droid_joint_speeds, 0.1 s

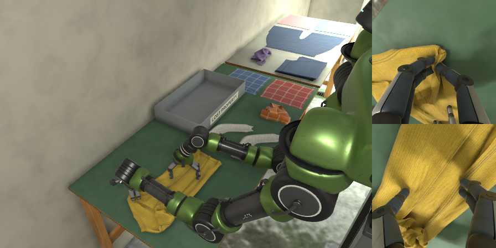R joints -21 17 88 12 -66 163, 591 -6 19, -1 0 -100, -80 -61 0, 100, tips 0 -59 145, 12 58 147, -12 58 147. L joints 3 28 71 28 -70 135, 692 201 27, 0 0 -100, 77 -64 0, 0, tips 0 9 146, 12 -5 147, -12 -5 147. Torso joints 601. Base. Camera 39 663 1004, 48 -61 -62, -80 -59 -4

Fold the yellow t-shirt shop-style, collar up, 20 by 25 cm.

[0.00, 0.00, 0.00, 0.00, 0.00, 0.00, 0.21, 0.000, 0.000, 0.000, 0.000, 0.000, 0.000, 0.000, 0.000, 0.000, 0.01, -0.06, 0.19, -0.02, -0.12, 0.05, 1.00, 0.000, 0.000, 0.000, 0.000, 0.000, 0.000, 0.000, 0.000, 0.000, 0.000, 0.000, 0.000, 0.00]
